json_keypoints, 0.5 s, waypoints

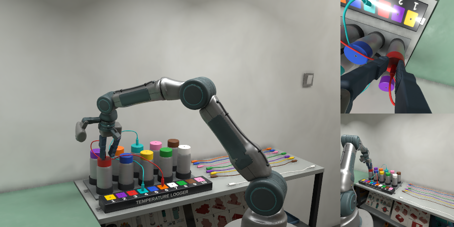R 673 240 183, 25 -4 -97, 23 97 2, 22. Base. Camera -544 979 691, 72 -66 -22, -67 -74 3
{"arm": {"points": [643.6, 245.2, 299.4, 668.5, 219.9, 182.8, 678.1, 260.6, 183.6]}, "base": [0.0, 0.0, 0.000]}

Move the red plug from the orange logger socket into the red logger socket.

{"arm": {"points": [609.4, 236.9, 372.6, 634.0, 210.1, 256.1, 644.2, 253.7, 256.8]}, "base": [-0.1, 0.1, 0.000]}
